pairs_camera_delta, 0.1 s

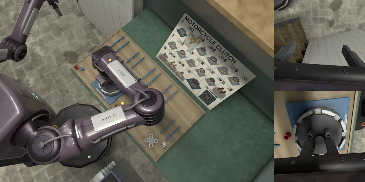R -137 -49 1027, -1 26 97, -74 65 -18, 27. L -437 -468 1082, -1 25 97, -39 -89 23, 110. Base. Camera 1056, 1 -26 -97

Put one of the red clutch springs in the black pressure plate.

R: position x=-1 y=-2 z=-9 rotation rx=+0.1 ry=+0.0 rz=+0.0 grip=+9 | L: position x=+0 y=+0 z=+0 rotation rx=+0.1 ry=-0.1 rz=+0.0 | base forward=+0 left=+0 turn_left=+0.0
